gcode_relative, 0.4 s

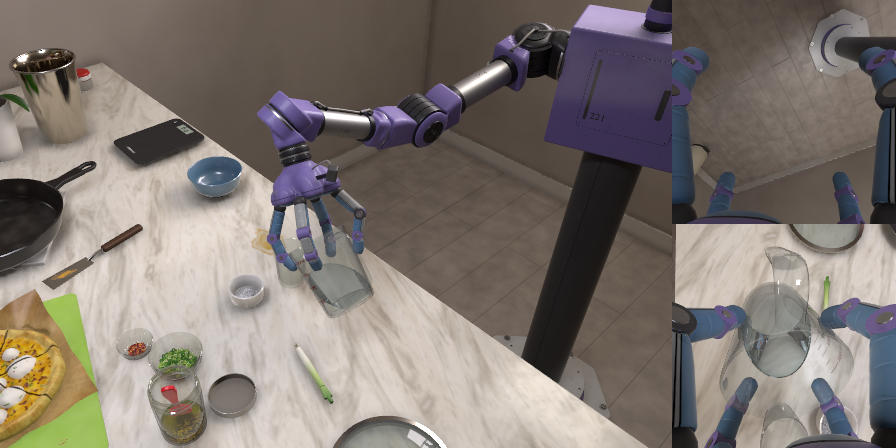R 807 -418 1149, 33 50 -80, 45 -83 -33, 111, tips 0 -67 178, 65 0 179, 0 63 178, -62 0 178. L 329 363 1314, 0 0 -100, 0 -100 0, 195, tips 0 110 179, 110 0 179, 0 -110 179, -110 0 179. Camera 1526 23 1895, -68 -39 -62, -50 87 0

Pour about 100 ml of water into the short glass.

T1 G91 G1 X-0.7 Y-26.1 Z0.1 A3.3 B-0.7 C-6.2 S96.5
